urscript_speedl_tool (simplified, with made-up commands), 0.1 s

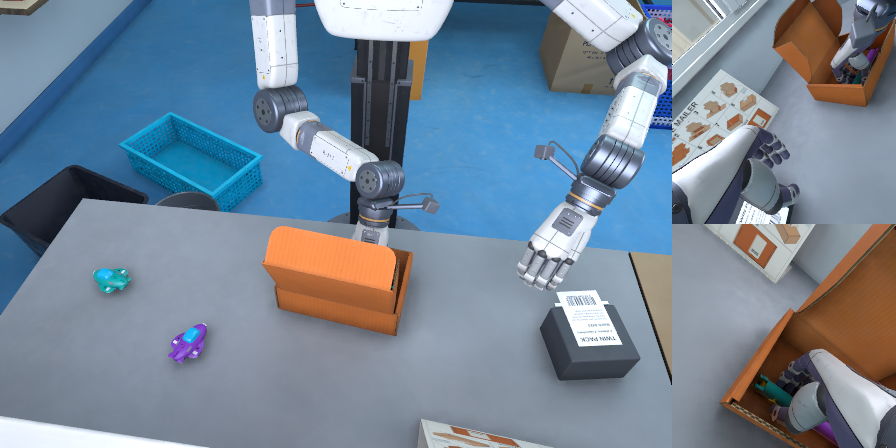R 67 827 605, 4 99 13, -27 14 -95, 23, tips 15 25 125, 21 63 126, 4 63 126, -13 62 121, -27 58 109. L 352 713 544, 0 100 0, 71 0 70, 37, tips 15 -21 124, 21 -73 125, 4 -73 125, -13 -73 122, -27 -76 109. Base. Camera 1608, -1 74 68, 100 1 0

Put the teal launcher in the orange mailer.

right: speedl(in_tool([0.000, 0.000, 0.000, 0.00, 0.00, 0.00]), a=5)
right: rq_move(159)
right: set_thumb([0.000, -0.038, -0.010])
right: set_index([-0.001, 0.071, -0.009])
right: set_middle([0.000, 0.049, 0.001])
right: set_ring([0.000, 0.042, 0.000])
right: set_little([0.000, 0.082, 0.000])
left: speedl(in_tool([0.000, 0.000, 0.000, 0.00, 0.00, 0.00]), a=5)
left: rq_move(158)
left: set_thumb([0.000, 0.000, 0.000])
left: set_index([0.000, 0.000, 0.000])
left: set_middle([0.000, 0.000, 0.000])
left: set_ring([0.000, 0.000, 0.000])
left: set_little([0.000, 0.000, 0.000])
set_base([0.000, 0.000, 0.00])
